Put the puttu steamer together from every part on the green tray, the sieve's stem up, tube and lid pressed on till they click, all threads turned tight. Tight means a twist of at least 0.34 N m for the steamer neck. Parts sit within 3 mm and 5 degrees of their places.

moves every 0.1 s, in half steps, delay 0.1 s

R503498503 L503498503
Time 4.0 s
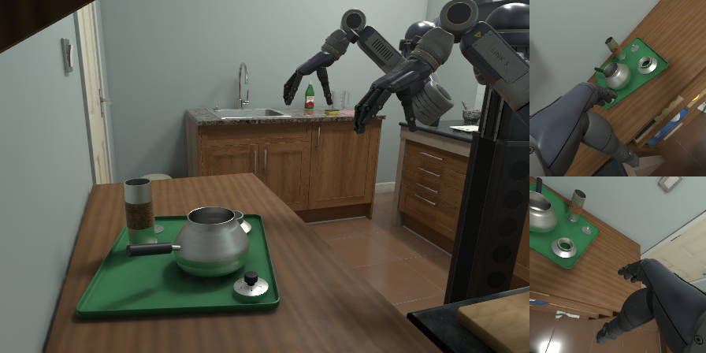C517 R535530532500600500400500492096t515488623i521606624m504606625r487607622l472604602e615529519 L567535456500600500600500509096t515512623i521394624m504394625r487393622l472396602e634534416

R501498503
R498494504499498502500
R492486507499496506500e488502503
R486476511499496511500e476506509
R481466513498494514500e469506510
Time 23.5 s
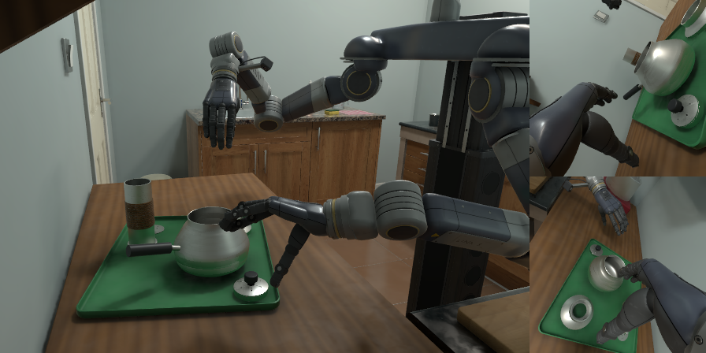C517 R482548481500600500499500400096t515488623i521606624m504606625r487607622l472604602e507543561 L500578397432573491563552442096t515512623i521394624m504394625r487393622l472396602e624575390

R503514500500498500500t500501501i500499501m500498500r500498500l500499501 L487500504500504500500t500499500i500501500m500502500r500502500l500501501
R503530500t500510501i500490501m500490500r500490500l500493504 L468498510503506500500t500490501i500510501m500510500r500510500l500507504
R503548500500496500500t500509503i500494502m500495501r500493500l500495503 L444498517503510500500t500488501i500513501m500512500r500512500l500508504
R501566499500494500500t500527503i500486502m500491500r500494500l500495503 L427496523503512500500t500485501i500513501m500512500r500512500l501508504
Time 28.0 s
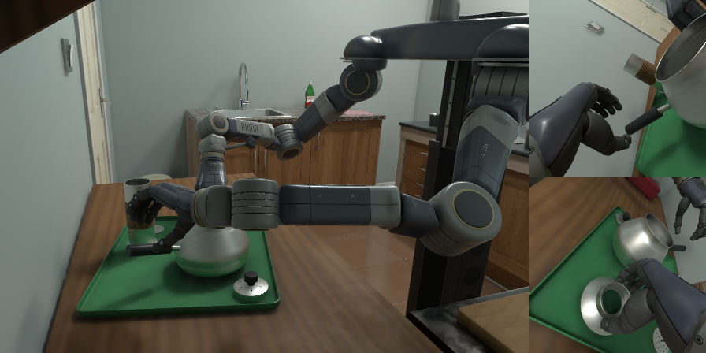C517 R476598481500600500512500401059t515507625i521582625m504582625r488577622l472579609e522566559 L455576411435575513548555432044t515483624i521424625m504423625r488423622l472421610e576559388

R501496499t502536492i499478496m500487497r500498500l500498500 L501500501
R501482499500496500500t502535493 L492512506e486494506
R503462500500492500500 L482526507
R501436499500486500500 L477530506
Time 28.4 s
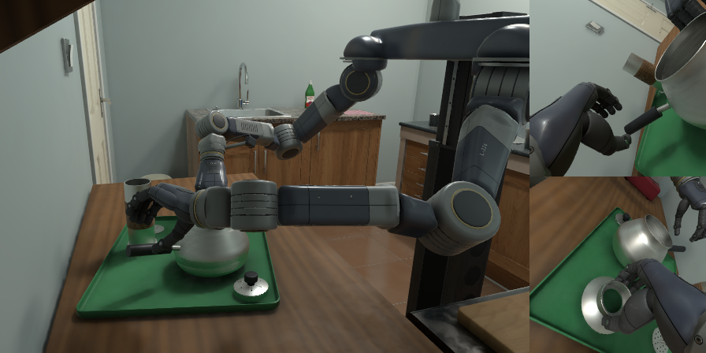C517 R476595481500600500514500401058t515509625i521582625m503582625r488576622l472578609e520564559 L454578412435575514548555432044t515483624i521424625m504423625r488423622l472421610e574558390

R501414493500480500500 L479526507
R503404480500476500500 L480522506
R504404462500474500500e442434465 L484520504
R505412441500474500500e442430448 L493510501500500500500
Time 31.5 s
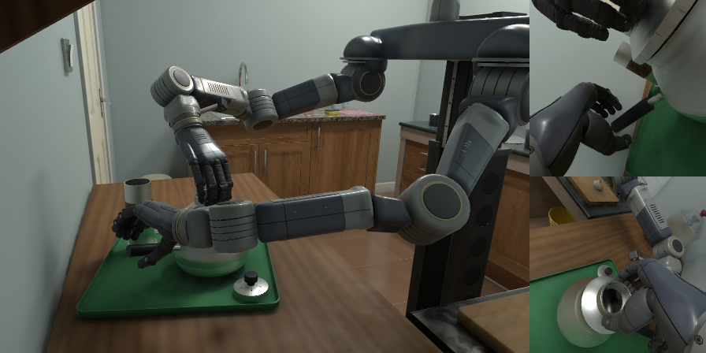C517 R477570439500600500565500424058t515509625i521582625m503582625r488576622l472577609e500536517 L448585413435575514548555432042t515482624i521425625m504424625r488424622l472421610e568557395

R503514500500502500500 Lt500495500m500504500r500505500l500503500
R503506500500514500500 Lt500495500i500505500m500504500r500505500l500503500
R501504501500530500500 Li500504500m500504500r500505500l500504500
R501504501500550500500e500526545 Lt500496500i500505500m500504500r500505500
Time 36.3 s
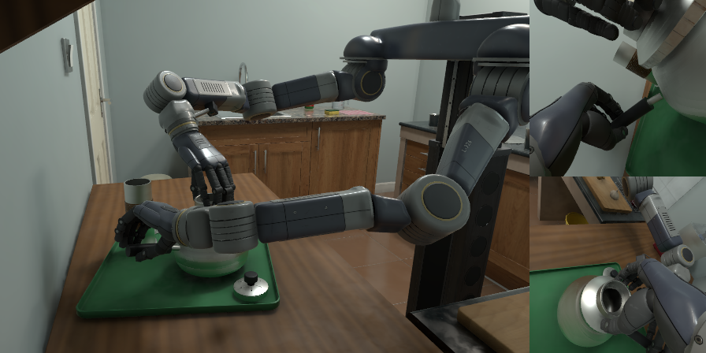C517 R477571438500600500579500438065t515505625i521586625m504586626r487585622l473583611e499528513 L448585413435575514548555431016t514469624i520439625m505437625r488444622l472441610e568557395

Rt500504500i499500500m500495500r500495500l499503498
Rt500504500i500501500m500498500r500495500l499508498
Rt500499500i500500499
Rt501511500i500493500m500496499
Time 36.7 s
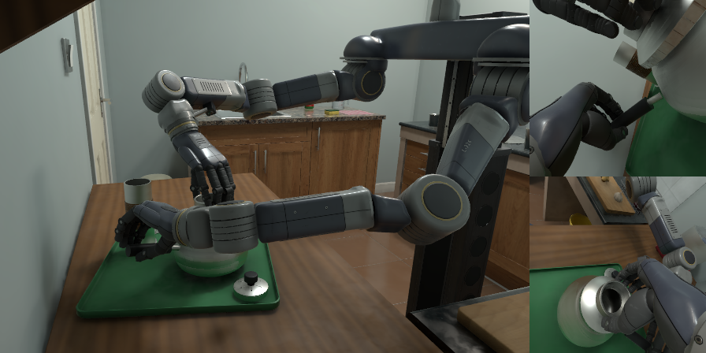C517 R477571439500600500579500439062t515508625i521586625m504584626r487580622l473586610e499528512 L448585413435575514548555432016t514469624i520439625m505437625r488444622l472441610e568557395

R501500501500506500500t501525497i500486499m500492498l500501500e500496506
R501500501500520500500t502536493i499480498m500489498e496502524
R503498503499538501500t503535493i499481498m500489498
R504498501499556501500t504536492i499478497m500486497r500497500l500499500
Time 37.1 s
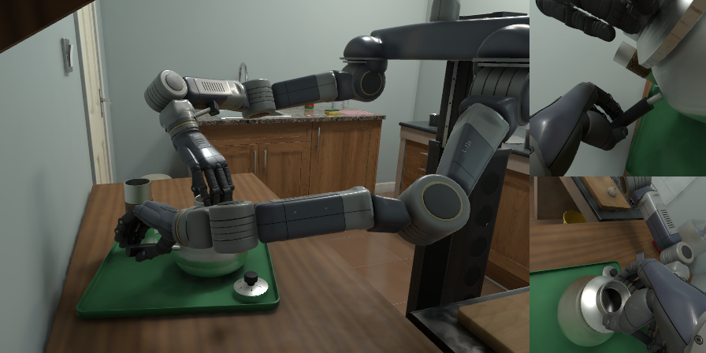C517 R477571439500600500569500428058t514511625i521584625m504583625r487579622l473589609e498529519 L448585413435575514548555431016t514469624i520439625m505437625r488444622l472441610e568557395

R501500501500572500500
R501500501500588500500l500499500e498516576
R503500500500594500500
R503500500500592500500l500498500
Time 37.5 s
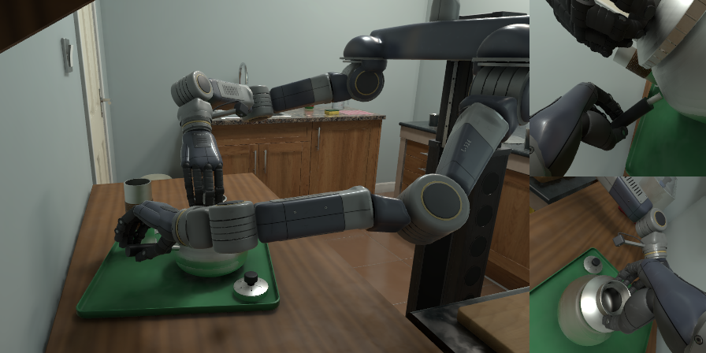C517 R477571439499600501514501401057t515511625i521584625m504583625r487576622l473588609e498533535 L448585413435575514548555431016t514469624i520439625m505437625r488444622l472441610e568557395

R503500500499588499500
R503500500497586500500
R503500500500586500500l500499500 Lt505469487i500522491m500510496
R501500499500588500500
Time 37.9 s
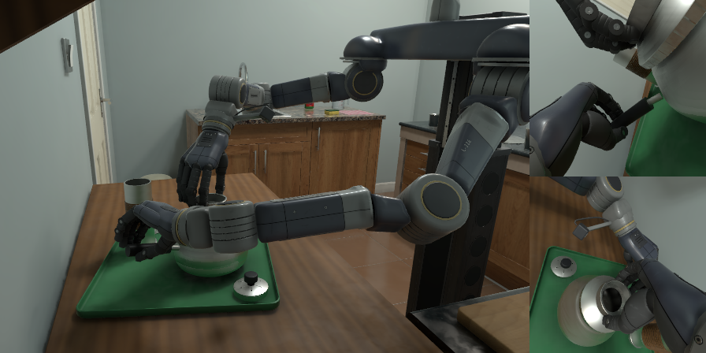C517 R477571439500600500451500413057t515511625i521584625m504583625r487576622l472586609e497530540 L448585413435575514548555431016t514469624i519439625m504437625r488444622l472441610e568557395

R501500499500592500500
R500500500500596500500l500499500
R500500500500600500500e501490417
R500500500500602500500
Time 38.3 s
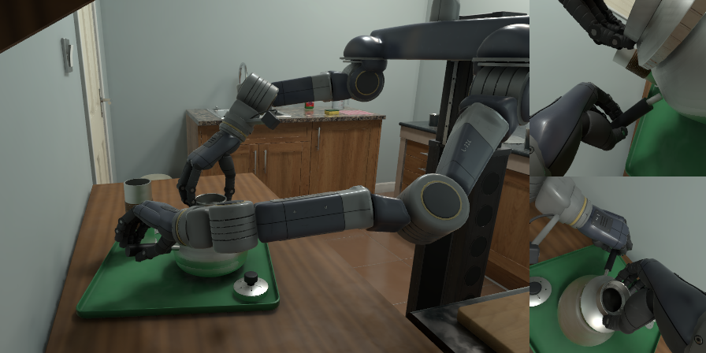C517 R477572438500600500406500466057t515511625i521584625m504583625r487576622l473584609e497528527 L448586413435575514548555431016t514469624i518439625m504437625r488444622l472441610e568557395

R499500501500602500500e515494402
R500500503500594500500
R501498501500582500500
R503498503501564499500
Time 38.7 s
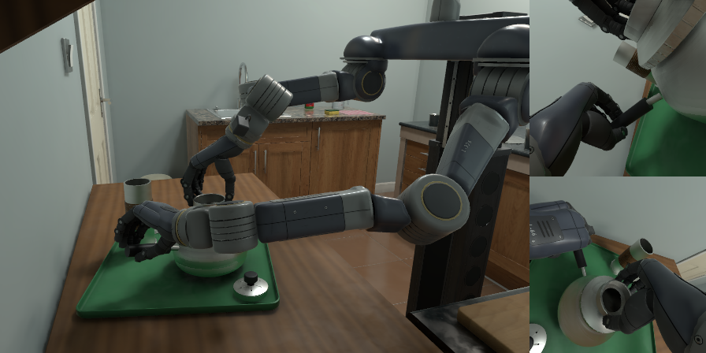C517 R476572438500600499406500534057t514511625i521584625m504583625r487576622l473584609e501527508 L448585413435575514548555431016t514469624i518439625m504437625r488444622l472441610e568557395

R503500503503546500500t504534493i499479497m501487498l500499500
R503500503500530500500t502517498i499490499m500494499e511492472
R503498503500516500500t500499500i500501500m499500500l500501500
R503498503500500500500t500498500i500502500m500501500r500502500l500503500
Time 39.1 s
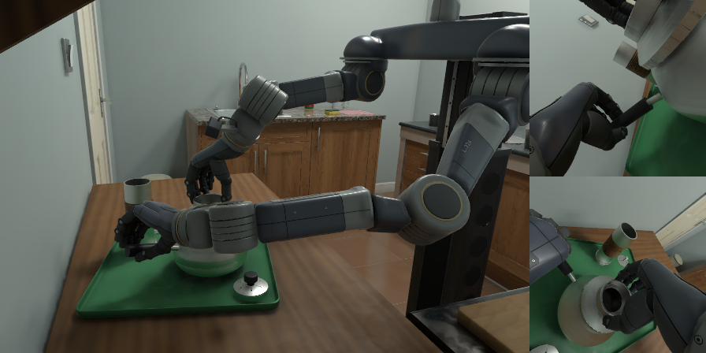C517 R477572438500600500417500555059t514510625i521584625m504584625r487576622l473583609e503527502 L448585413435575514548555431016t514469624i518439625m504437625r488444622l472441610e568557395

R504500501500486500500t500498500i500503500m500503500r500504500l501501500
R506500503500476500500t500497500i500503500m500504500r500505500l500504500 Lt505469487i502523490m500509497
R503498503500470500500t500491500i500508500m500509500r500513500l500508498
R503498503500458500500t500490500i500510500m501510500r500515500l500509497
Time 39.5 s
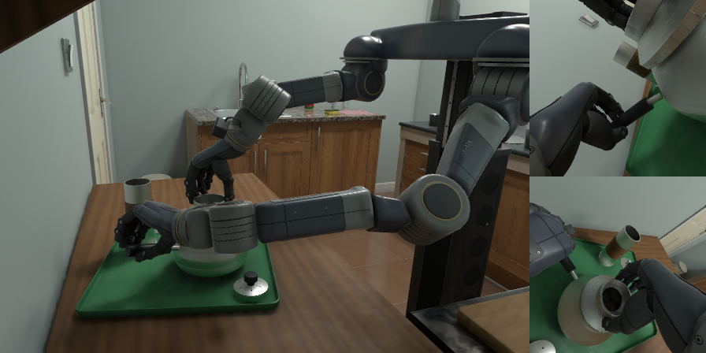C517 R477572438500600500409500542070t514505625i521590625m503590626r487583622l472590609e502527505 L448585413435575514548555432016t515469624i526439625m504438626r488444622l472441610e568557395

R503500503500446500500t501494500i500505500m501505500l500505498 Li494519492
R503500503500430500500i499500500e481500568
R500498503500416500500i500498500
R500496503500408500500t500501500i500499500e485500589 Lt505469487i499522490
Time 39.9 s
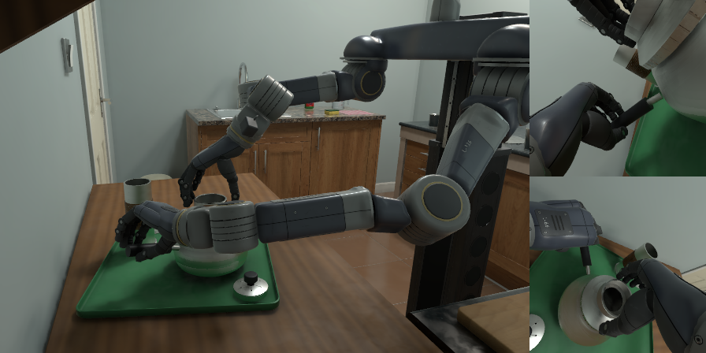C517 R477572438500600500400500500081t515498625i521595625m504595626r487594622l473594608e499527515 L448586413435575514548555432016t514469624i521439625m503437626r488444622l472441610e568558395

R503498503500406500500
R503498503500406500500e499512581
R503498503499406499500 Li494520491
R500498503499410499500e505510549
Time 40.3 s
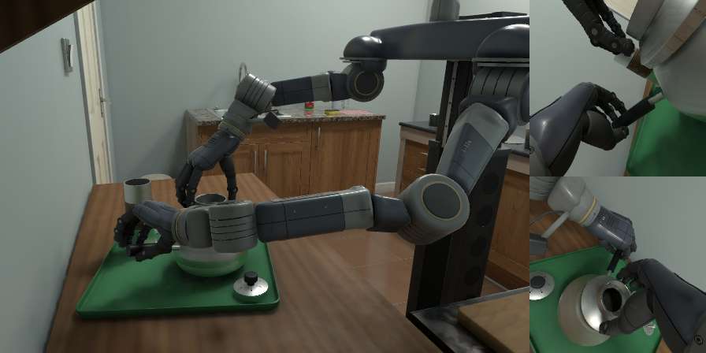C517 R477572439500600501431500428080t515499625i521594625m504595626r487595622l473594607e497529536 L447585413435575514548555432016t516469624i526440625m504438626r488444622l472441610e568557395

R500498503499416499500e502498530
R500498500500418500500
R500498500500418500500 Lt505469487i498522490m501509496
R500500500499416499500
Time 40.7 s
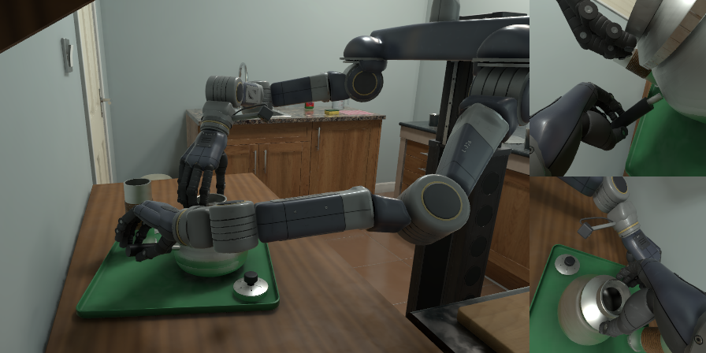C517 R477572439500600501487501401080t515499625i521594625m504595626r487595622l473594607e498531539 L448585413435575514548555432016t514469624i523439625m503437626r488444622l472441610e568558395

R500498500500412500500
R503500500500410500500t500503500i500496500m500496500r500496500l500496502e499496432 L504498501
R504498501499418501500t500504500i500495500r500495500l500495502
R503496500499430501500i500495500m500495500r500495500
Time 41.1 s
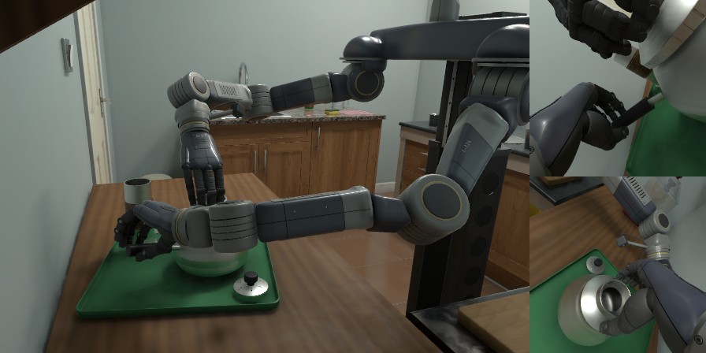C517 R477572439500600500549500413074t515502625i521591625m504592626r487591622l473591609e498531527 L447585413435575514548555432016t516469624i526440625m504438625r488444622l472441610e568557395

R503498500500446500500t500503500i500495500m500495500r500495500l500495500
R501498501500462500500t500503500i500495500m500495500r500495500l500496500
R503498503500480503500t500503500i500495500m500495500r500495500l500497500
R503498503t500503500i500495500m500495500r500495500l500495500
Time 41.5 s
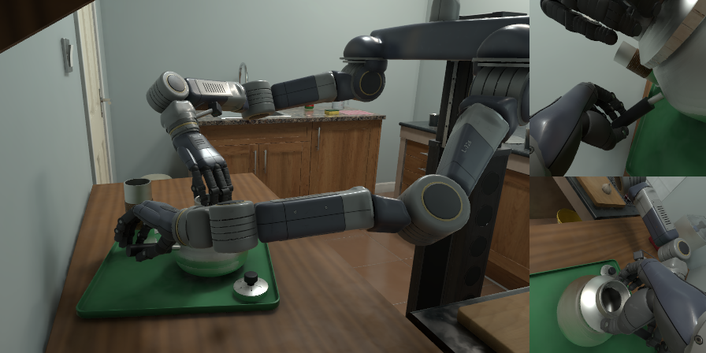C517 R477571439500600500573500432065t515505625i521586625m504586626r487585622l473585609e498529517 L448585413435575514548555432016t516469624i526440625m504437625r488444622l472441610e568558395

Rt500504500i500501500m500495500r500495500
Ri500501500m500499500r500495500l500496500 Lt505469487i494522490
R500500503500504500500t499500500i500499500l500499500
R501500501500516500500t500513499i500491500m500495499
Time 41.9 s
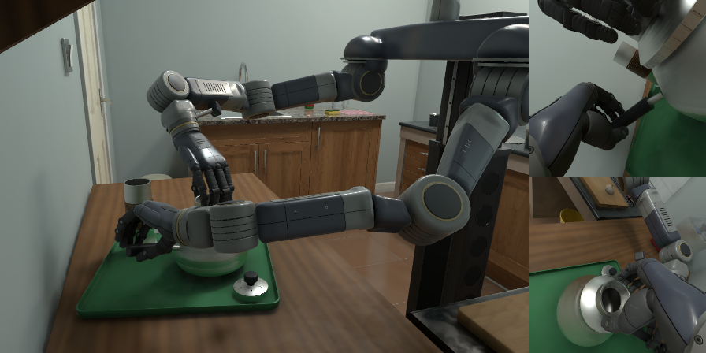C517 R477572439499600500572500431063t515507625i521586625m504585626r487579622l473580609e498529517 L448585413435575514548555432016t514469624i518439625m504437625r488444622l472441610e568558395

R501500501500530500500t502527497i500484499m500491498e495504531
R500500503500546500500t504536493i499481498m500488498
R503500503500562500500
R503500503500580500500t504536492i499478497m500485497r500497500l500498500
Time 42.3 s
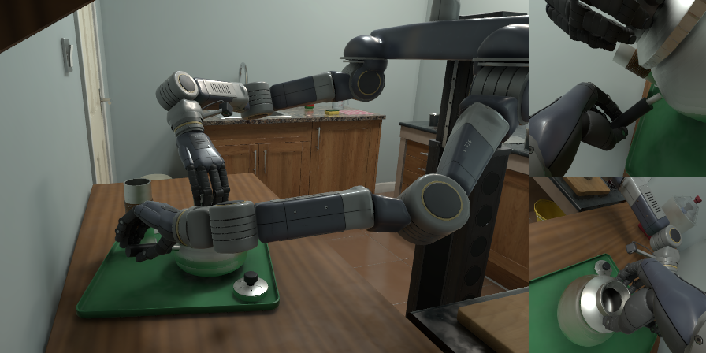C517 R477572439499600500546500411058t514511624i522584625m504584625r487579622l473580609e498531528 L448586413435575514548554431016t514469624i517439625m504438625r488444622l472441610e568557395

R501500501500590500500i499478497e501502568
R501500501500590500500
R503500500499586499500t504535492
R503500500499586499500
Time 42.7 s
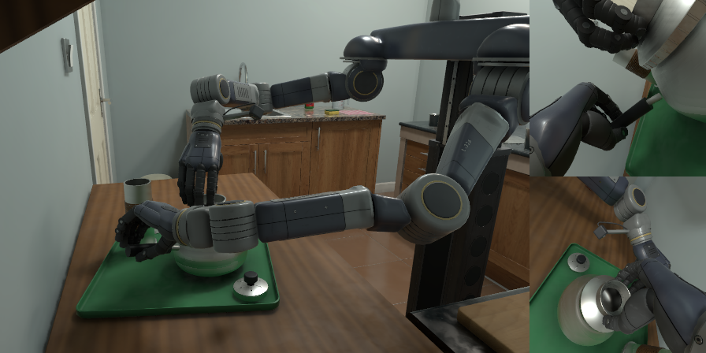C517 R477572439499600500481500402058t514511625i522584625m504584625r487576622l473578609e498530540 L448585413435575514548554431016t514469624i517439625m504438625r488444622l472441610e568557395

R503500500500586500500e497486494
R503500500500588500500
R503500500500592500500
R501500501500596500500e495482436
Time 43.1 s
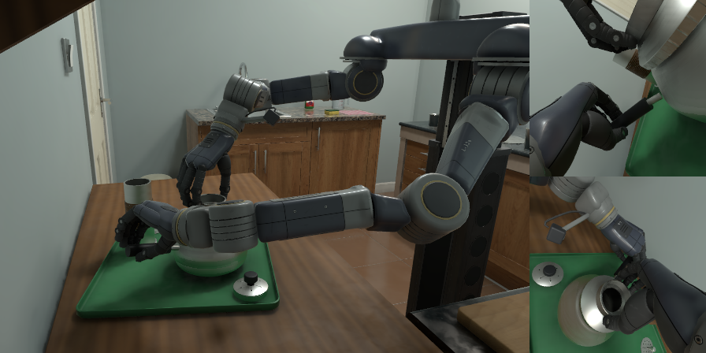C517 R477572439500600500425500434058t514511624i522584625m504584625r487576622l473578609e497527536 L448585413435575514548554431016t514469624i517439625m504438625r488444622l472441610e568557395

R501500501500598500500
R501500501500598500500
R500500500500598500500e513498407 Lt505469487i503524490
R501498501500592500500
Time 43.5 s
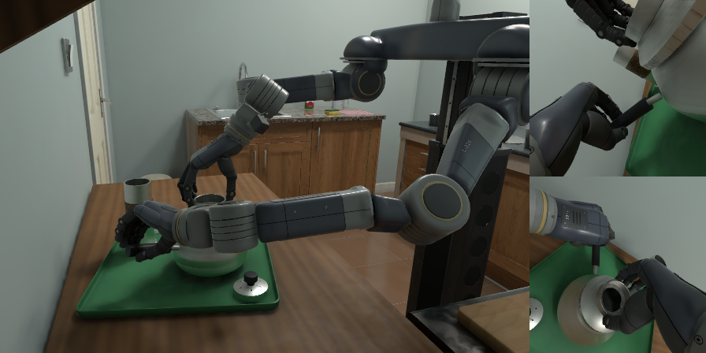C517 R477572439500600500400500502058t515511624i522584625m504584625r487576622l473578609e498525517 L448585413435575514548554431016t515469624i519439625m504438625r488444622l472441610e568557395

R501498501500580500500t505535492
R501500501500566500500 Li496522490m500508497
R501498501500548500500e518498450
R501498501500532500500t503520498i499488499m500492499
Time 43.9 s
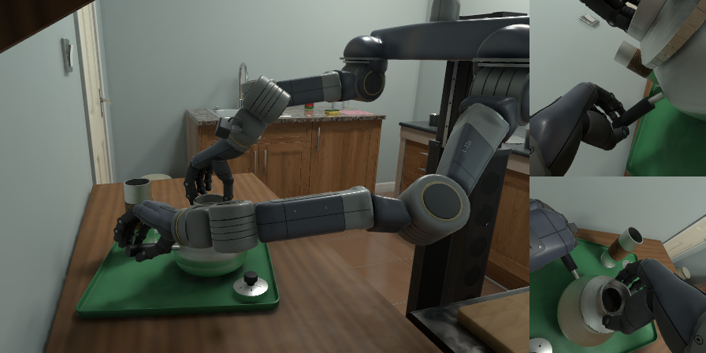C517 R477572439500600500413500550058t515511624i522584625m504584625r487576622l473578609e502526504 L448585413435575514548555432016t515469624i522439625m504438625r488444622l472441610e568557395

R501498501500518500500t500502500i500499500m500499500
R501498501500502500500t500499500i500501500m500501500r500502500l500502500
R504498501499488501500t500498500i500503500m500503500r500503500l500503500
R504500501499478501500t501497500i500503500m500503500r500505500l500504500
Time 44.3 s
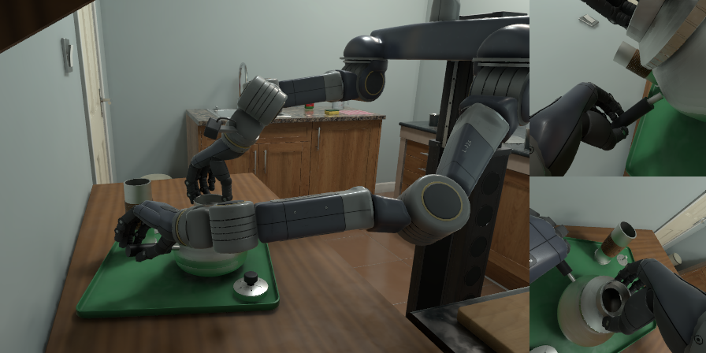C517 R477572439500600500415500553063t515508624i522586625m504586626r487578622l473580609e502526503 L448585413435575514548555432016t515469624i521439625m504438625r488444622l472441610e568557395

R501500501500470500500t500492500i500506500m500507500r500510500l500508500
R501498501500458500500t500490500i499510500m500509500r500516500l500514497e486494534
R503498503500442500500t500493500i499506500m500506500
R503498503500426500500t500498500
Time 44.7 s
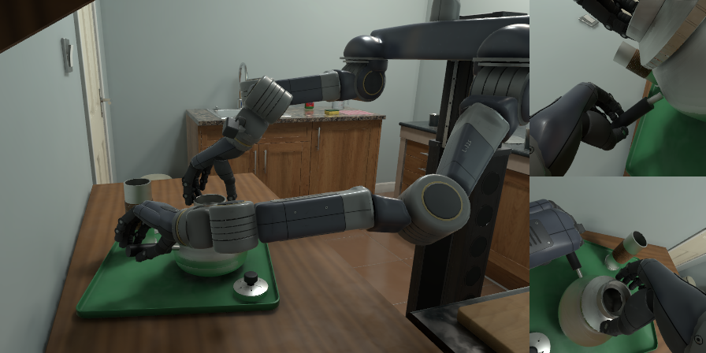C517 R477572438499600500404500529080t515499625i521595626m504594626r487591622l472592608e500525508 L448585413435575514548555432016t515469624i521439625m504438625r488444622l472441610e568557395

R501500504500412500500i500499500e481498588
R501500504500402500500l500501500
R503498503500398500500e494506592
R503498503500400500500
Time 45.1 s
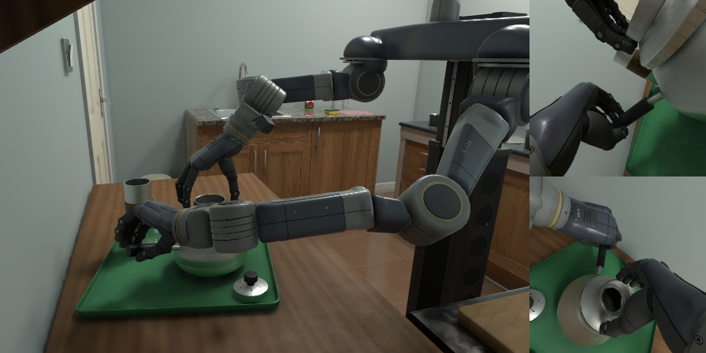C517 R477572439500600500412500453080t514499625i521594626m504595626r487595622l472596607e496526531 L448585413435575514548555432016t515469624i521439625m504438625r488444622l472441610e568557395

R501498501500408500500e502502561
R501498501499414499500t501503500i500497500m500496500r500496500l500499501
R499496501499420499500t501504500i500496500r500495500l500498501e504510527
R499498501499428499500t500504500i500496500m500495500r500495500l500496502
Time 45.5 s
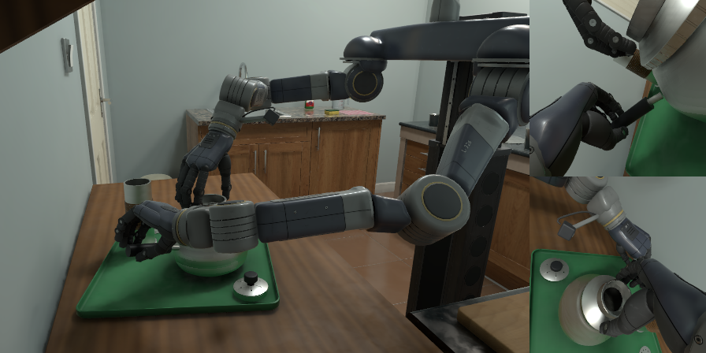C517 R477572439500600500460500408075t515501625i521592626m504592626r487592622l473594607e497527541 L448585413435575514548555432016t515469624i521439625m504438625r488444622l472441610e568557395

R500498500499444501500t500504500i500496500m500495500r500495500l500495502
R503500500499460501500t500504500i500496500m500495500r500495500 Lt503469487i499523489
R504498501500478500500t500504500i500496500m500495500r500495500l500494501
Rt500504500i500496500m500495500r500495500
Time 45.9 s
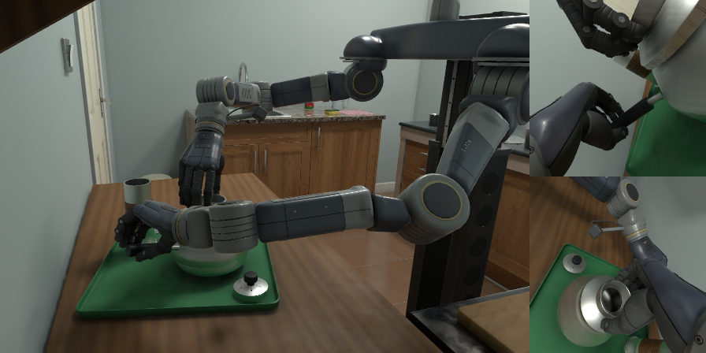C517 R477572439500600499490499400065t515506625i521587626m504586626r487585622l473588610e498530540 L448585413435575514548555432016t515469624i521439625m504438625r488444622l472441610e568557395

Rt500504500i500496500m500495500r500495500l500497500
R501500501t500504500i500496500m500500499r500495500l500497500
R501500501500502500500t500506500i500497500m501498499r500497500l500496500
R501500501500512500500t501520498i500490500m501494499
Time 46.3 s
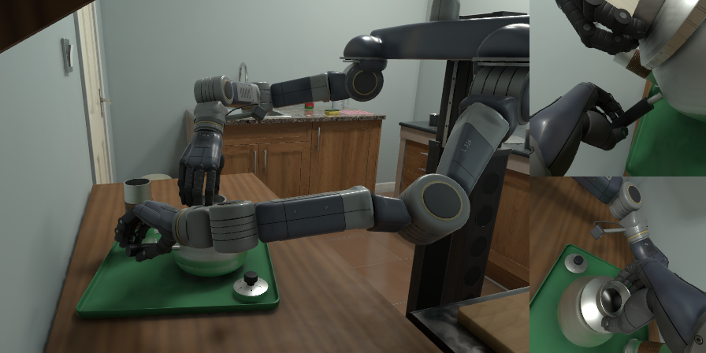C517 R477572439500600500490500400061t515508625i521585626m504585625r487580622l473583610e498530540 L448585413435575514548555432016t515469624i521439625m504438625r488444622l472441610e568557395

R501500501500526500500t502533494i499483498m500489498e497482506
R501498501500544500500t503535493i499482498m500488498
R501498501500554500500t505536492i499479497m500485498r500498500l500498500
R500498500500548500500
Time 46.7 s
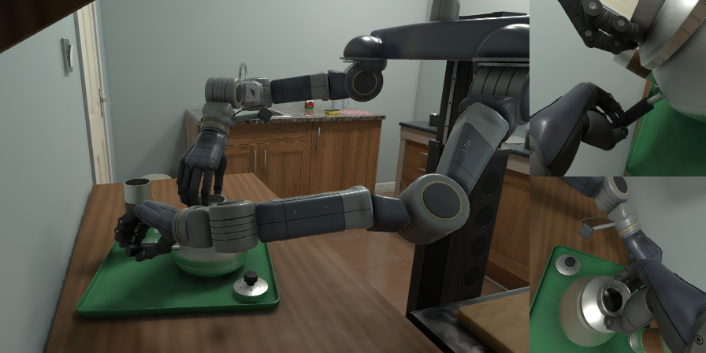C517 R477572439500600500467500406058t512511624i522584626m504585625r487579622l472581610e497527541 L448585413435575514548555432016t514469624i521439625m504438625r488444622l472441610e568557395

R499498501500540500500t509535492r500498500
R499498501500536500500t511536492i497480497m499484497
R499498501501532501500
R499498501501520501500
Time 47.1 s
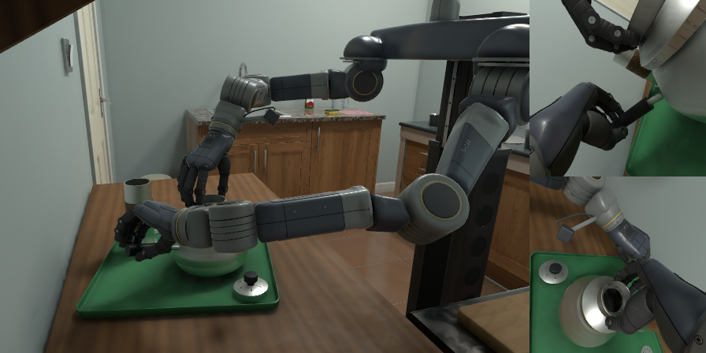C517 R477572439500600500441499419058t510511624i523583626m505585626r487578622l472579610e497524539 L447585413435575514548555432016t514469624i521439625m504437626r488444622l472441610e568557395

R499498504500510500500t513536492
R499498504t514536491
hold
Rt514536491m498484497 L504498501
